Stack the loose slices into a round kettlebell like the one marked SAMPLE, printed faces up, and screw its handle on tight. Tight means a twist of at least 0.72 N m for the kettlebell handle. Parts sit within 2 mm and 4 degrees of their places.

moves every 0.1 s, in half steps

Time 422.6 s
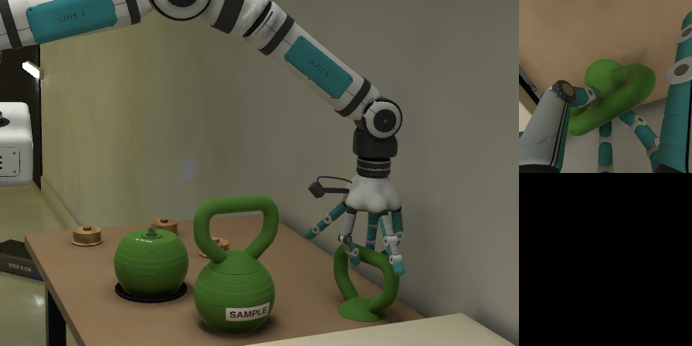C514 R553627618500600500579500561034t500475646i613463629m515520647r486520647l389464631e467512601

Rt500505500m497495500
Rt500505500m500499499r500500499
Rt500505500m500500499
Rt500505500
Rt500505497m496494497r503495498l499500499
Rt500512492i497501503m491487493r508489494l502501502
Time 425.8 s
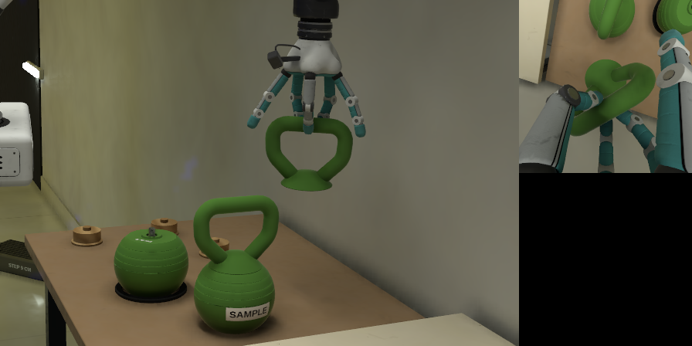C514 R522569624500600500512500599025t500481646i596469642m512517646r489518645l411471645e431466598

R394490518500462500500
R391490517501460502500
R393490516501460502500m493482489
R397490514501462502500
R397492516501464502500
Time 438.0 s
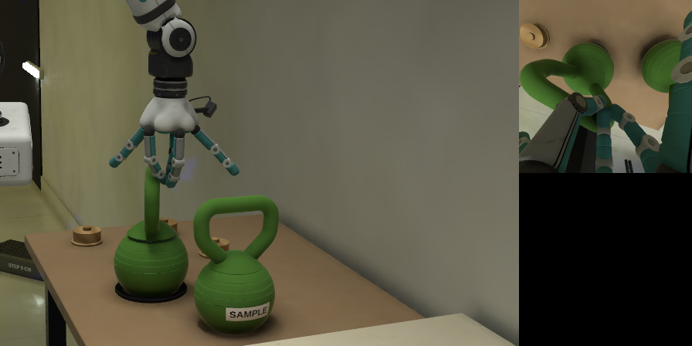C514 R460597626500600500487500401003t500489647i613463629m507509647r496503644l389464631e404455595

R394502509500472500500r497511504
R408500553498472501500r498504502
R451500591500472500500r500499500
R502500600501472502500t500497501r501497499
R554502590501472502500t500495503
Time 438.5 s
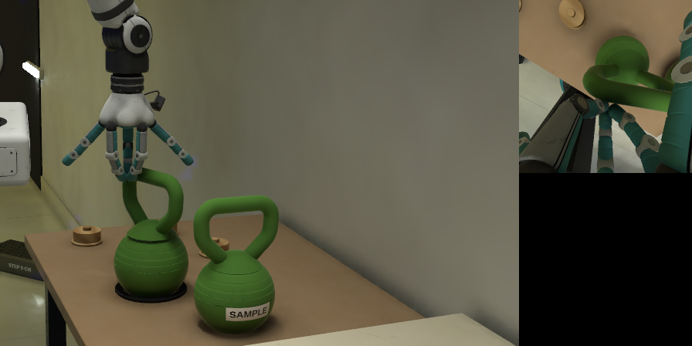C514 R443597641501600499513499401005t500493645i613463629m507509647r493510648l389464631e399454598

R588502557501472502500t500494503
R608500510503472501500t500498501m503498500
R602504460503472501500t500501500m508498502r505499499
R569504416503472501500m506500502r504500499
R522502393502472499500m503500501r502504501
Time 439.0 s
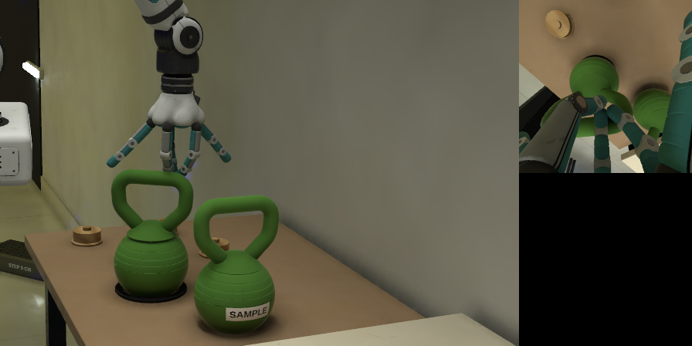C514 R465597640499600499538500407003t500489647i613463629m506508647r492499643l389464631e411457602

R468504396502472499500t500501499m501500500r500509503
R427502421502472499500m499501500r499510504
R400500469499472498500r499510504
R393502516497472499500r500504502
R416502562498472501500t500496502r501500500
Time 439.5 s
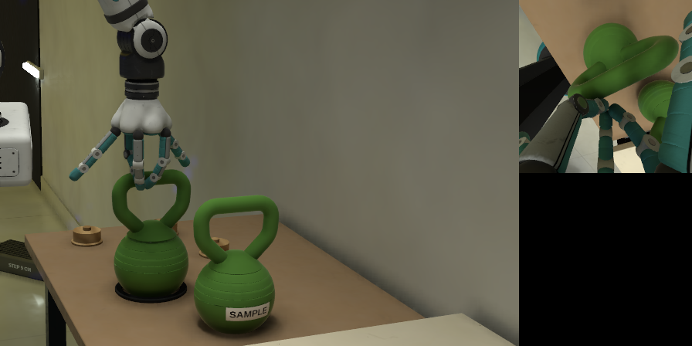C514 R448598627501600500560499420005t500493645i613463629m507509647r493511648l388464630e398453593

R460500591501472502500t500495502
R514500602501472502500t500495503r501498499
R559500585501472502500t500495503
R597502552503472501500t500500501m507495500r505499498
R609506503503472501500t500502499m506499501r505499498
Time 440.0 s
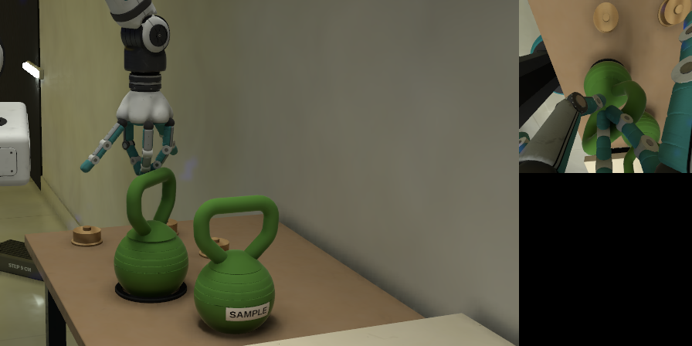C514 R453598648500600499578499438006t500487648i613463629m504507646r490508647l388464630e406456604

R596502450503472501500m504501501r504501499
R563502412502472499500m501501501
R512502391502472499500r499510504
R462502398500472500500m499500500r499510505
R417500430500472500500m498499499r498506503
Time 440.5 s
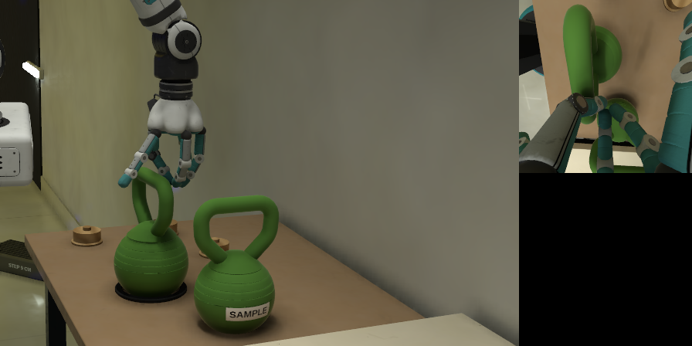C514 R463598629500600500592500460005t500492646i613463629m508509648r494508646l388464630e407456597

R395500473500472500500r500501501
R400500526500472500500t500497501
R428500568498472501500t500496502
R472500597498472501500r501499499
R520500601500472500500m502497499
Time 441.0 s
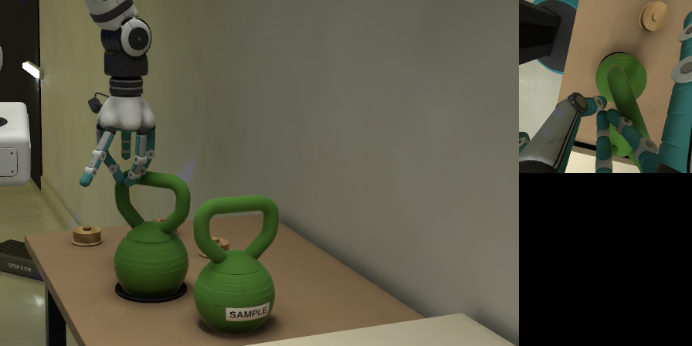C514 R443598636501600499599499485009t500489647i613463629m499511646r488508648l388464630e398453596

R568504586501472502500t500501500r505500499
R595506544502472504500m506499501r504500499
R606502491503472501500m503499501r502503501
R592504442503472501500m501500500r502510503
R556504406503472501500r501512504
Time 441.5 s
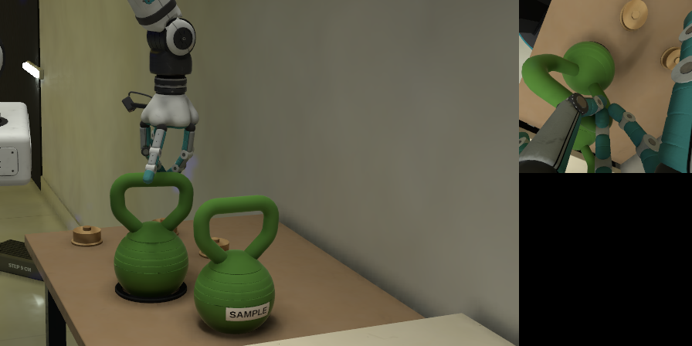C514 R463598643500600499599500511003t500489647i613463629m508508647r494503644l388464630e411458604

R506500394502472499500m499500500r500510504
R450498400499472498500t500499500r500503502
R413498434499474498500t500497501r500499500
R395500487500474500500t500496502
R403502529498474501500t500494503
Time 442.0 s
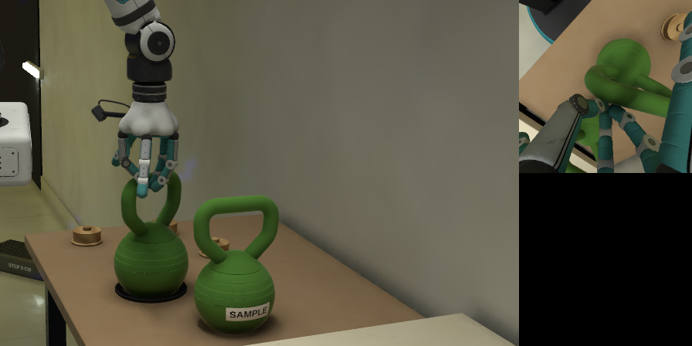C514 R451598625501600501594499535005t500493645i613463629m507509647r493510648l388464630e400453594

R433502555498476501500
R460502562498480501500t500499500m503498500
R486504557501486502500t500501499m504498500
R499496536501488502500m502499500
R502484505501488502500
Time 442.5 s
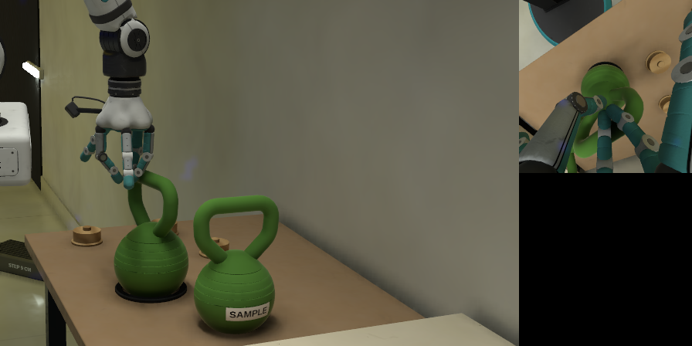C514 R441599639501600500587500550006t500489647i613463629m506507646r492509647l388464630e398454597

R500472487501486502500t500498500m503504501r500502499
R504462485502484499500t500494500m503507500r498505499
R511460491500484500500t500491500m505509500r495507500
R524466495500484500500t500489500m506510500r494509500
R536476497500484500500t500488500m507510500r493510500
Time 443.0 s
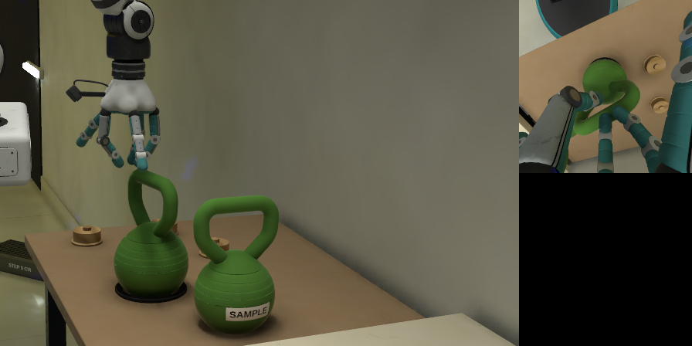C514 R444590637500600500578500562022t500481646i613463629m511515646r489515646l388464630e392452591

R542488496500486500500t500488500m507510500r493510500
R542494496500488500500t500490500m506509500r494509500
R536498497500492500500t500494500
R525498497500496500500
R512498497
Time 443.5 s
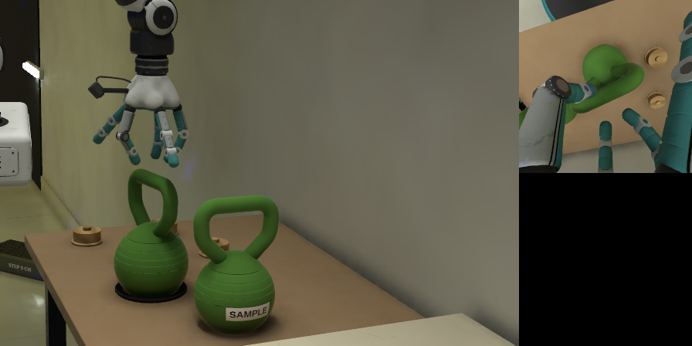C514 R454588636500600500572500569049t500467646i613463629m519526646r482526646l388464630e397453594

R503498497
hold
hold
R499508498500506500500
R499518498500512500500t500501500m500499500r500499500l499500499
R499528498500514500500
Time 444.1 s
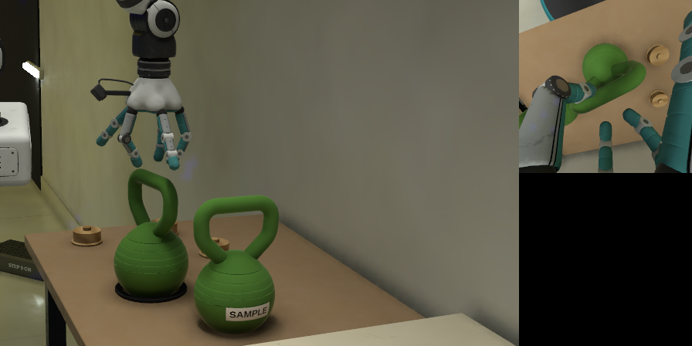C514 R454590636500600500575500566049t500467646i613463629m519527646r481526646l388464630e399453595

R499534498500516500500t500506498i498501502m497496499r503496499l500500499
R499534498t500501500i500500501m500500501r500500501l498499498
R498532496500504500500m499500500r500501500
R498524496t500507498i497501502m496495498r504494498l498499498
R499514498t500500501i499500500m499499500r501499500l498499498
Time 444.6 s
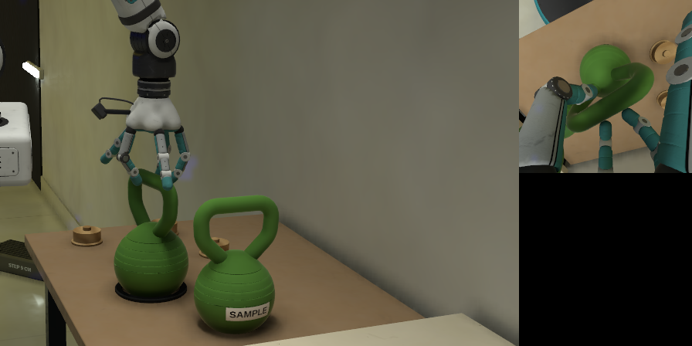C514 R454599636500600500580501560044t500471646i612464630m518525646r482525646l388464630e405455599

R499506498t500503501m498497501r502497501l499500499
Rt500501501m499498501r501498501
Rt500504500m498497500r502497500
Rt500505500m497496500r503496500
Rt500504500m497496500r503496500
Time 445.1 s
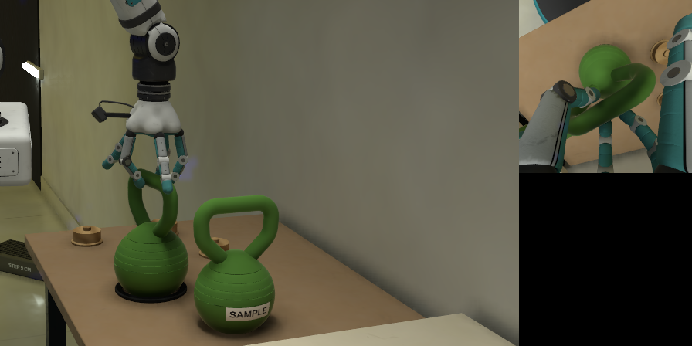C514 R454600636500600500580500560034t500476646i608465633m515520646r485520646l389464631e406456600

Rt500504500r503496500
Rt500505500m500499500r500500499
Rt500502500r499501499
Rt500508496i503499497m495493496r505492496l499500499
Rt500515491i501500500m490486492r510485492l502501502
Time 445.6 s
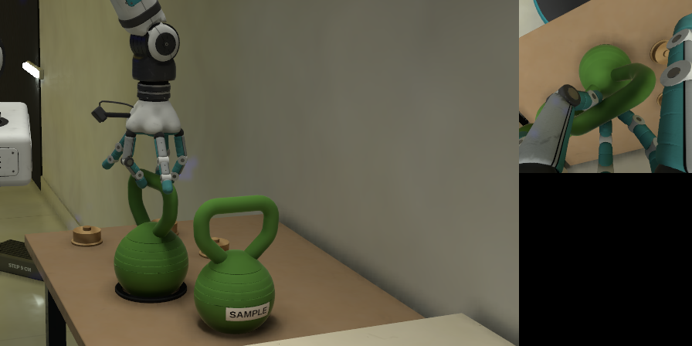C514 R454600636500600500580500560028t500480646i608465633m513519647r487519646l390464632e406456600

Rt500521486i497501502m486481487r514480488l505502504
R499498498502502499500i495502504m488482488l507502505
R498498496502516499500t500521487i494502505l507502505
R498496496500534500500i494502504m490483489r510483489l506502504
R499496498500554500500i494502504l506502504
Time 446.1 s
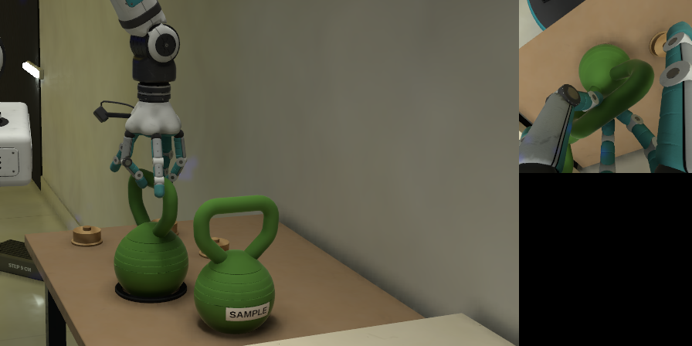C514 R455600636500600500589500546024t500481645i601467639m513516646r492519645l399467638e406456600

R497496499499568498500m488484489r506480489l507502504
R497496499499568498500i494502504r505480490l507502504
R497496499500560500500i494502503l507502504
R497496499500554500500l507502504
R497496499502552499500
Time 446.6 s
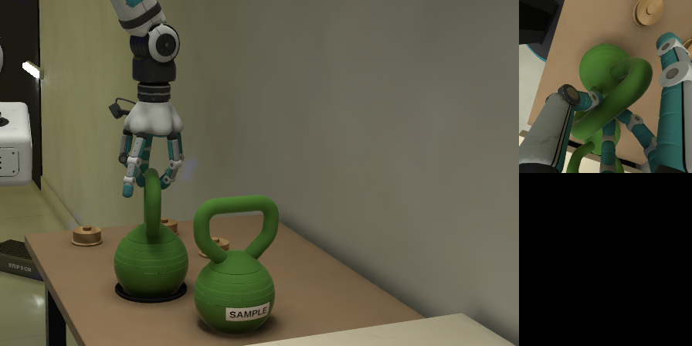C514 R455600636500600499600500492024t500481645i593470643m513516646r493520646l408470644e406456600

R498496501502554499500i496501502m488485490r503478489
R498496501500554500500r500476490
R499496503500554500500
R499496503501552497500t501520487i498501501m486487490r496474490
R499496503501542497500
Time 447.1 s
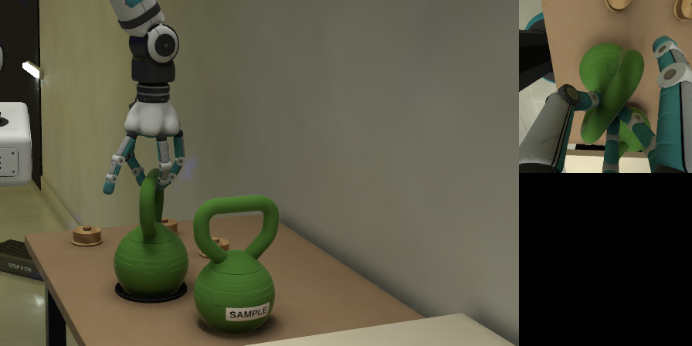C514 R454600636500600499586500449025t500481645i590471645m515514646r499522645l410471645e406456600

R502494504502528499500t501521487m486489491r492472490
R502494504500522500500t501521487r490471490
R502494504500522500500t502521487r488470489
R502494505502524499500t502521487m486490491r487470489
R502494504501524497500t502521487r486469489
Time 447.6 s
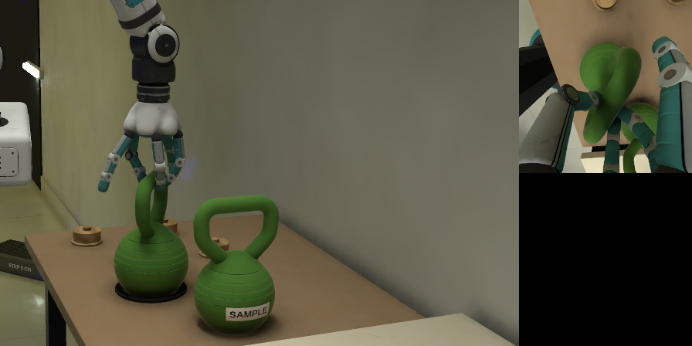C514 R454600636499600499576500436025t500481646i589471645m515514646r500522645l410471645e406456600

R502494504501522497500t502521487m486491492
R502494505502522499500t503521486m487491492
R502494505502524499500t503521487m486491492
R504494505501524497500t503521487
R504494505501524497500t503521486
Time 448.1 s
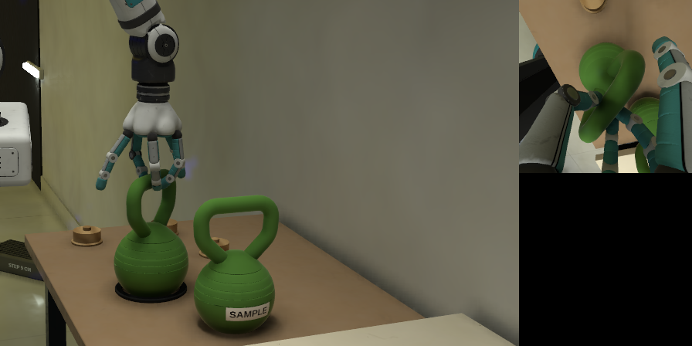C514 R454600636500600499565499424024t500481646i589471645m512515645r497521646l410471645e406456600

R502494504502526499500t503521486m488489491
R501494502502536499500t503521486
R502494504502550499500t503521486
R503494503501556497500t503522486
R503494503501556497500t504521486
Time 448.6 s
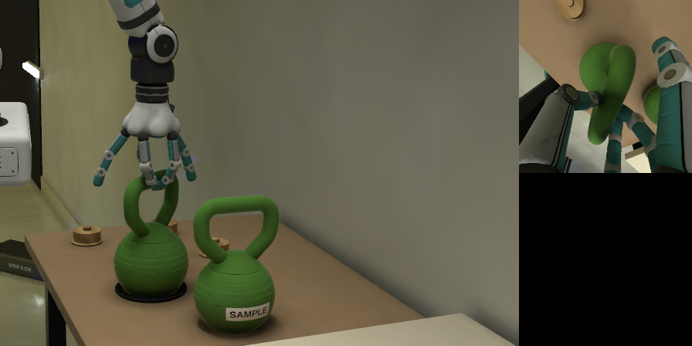C514 R453601636500600499536499407026t500481645i589471645m515513646r504522644l410471645e406456600

R506494504502544499500t504522486r482469490
R501498497500486500500t504521486m483491491
Rt504521487
Rt504521487
Rt504521487m485490491
Rt504521487
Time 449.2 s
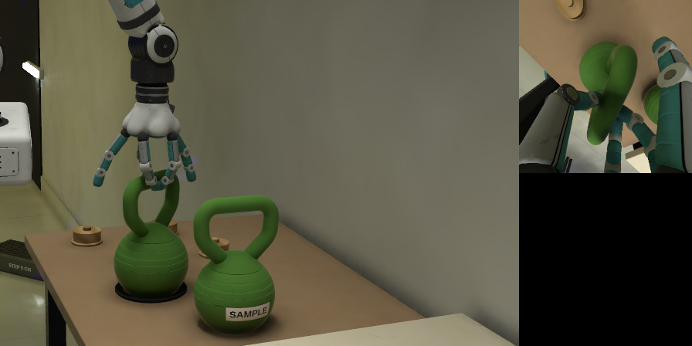C514 R454601636499600499539499408025t500481645i589471645m514514645r503522644l410471645e406456600

Rt502513493m491493495r491481496
R499498498500502500500t500502499m498499499r498497500
R499498498500496500500t500499500m500501500r500501500
R499498498502492499500m500501500r499501500
R499496498502486499500
R499496498502484499500t500499500m500501500r498500500
